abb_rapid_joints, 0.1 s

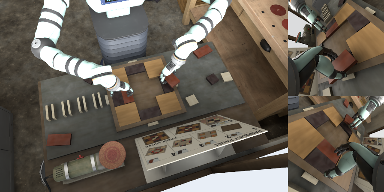R joints 72 44 -53 85 114 -92 -10, 541 -115 74, 4 -25 -97, 7 97 -25, 64, tips 13 1 104, 20 77 105, 5 77 105. L joints 80 58 -71 100 105 -68 5, 519 133 75, 4 22 -97, -33 92 20, 45, tips 14 -8 105, 20 -66 105, 6 -66 105. Torso joints 236. Base. Camera 913 -139 861, -39 15 -91, 29 96 3
T_ROB_R: MoveAbsJ [71.8,44.4,-53.4,84.7,113.7,-91.9,-10.1], vmax, fine, tool0;
T_ROB_R: g_MoveTo 63.9;
T_ROB_R: Set_thumb [13.2,0.6,104.4];
T_ROB_R: Set_index [20.2,76.9,105.5];
T_ROB_R: Set_middle [5.1,77.4,105.5];
T_ROB_L: MoveAbsJ [79.6,58.0,-71.3,100.3,105.0,-68.2,4.9], vmax, fine, tool0;
T_ROB_L: g_MoveTo 45.0;
T_ROB_L: Set_thumb [13.7,-8.4,104.7];
T_ROB_L: Set_index [20.2,-65.8,105.4];
T_ROB_L: Set_middle [5.8,-66.1,105.4];
Set_torso [236.1];
Set_base [0.0,0.0,0.0];

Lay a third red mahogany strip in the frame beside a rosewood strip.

T_ROB_R: MoveAbsJ [68.3,51.6,-50.7,85.9,109.5,-86.0,-3.8], vmax, fine, tool0;
T_ROB_R: g_MoveTo 63.5;
T_ROB_R: Set_thumb [13.2,0.7,104.4];
T_ROB_R: Set_index [20.1,77.2,105.2];
T_ROB_R: Set_middle [5.1,77.1,105.5];
T_ROB_L: MoveAbsJ [82.9,47.3,-71.6,91.5,110.8,-73.8,-5.5], vmax, fine, tool0;
T_ROB_L: g_MoveTo 30.1;
T_ROB_L: Set_thumb [14.6,-20.3,103.6];
T_ROB_L: Set_index [19.0,-59.6,104.5];
T_ROB_L: Set_middle [5.6,-60.7,104.4];
Set_base [-0.1,0.1,0.0];
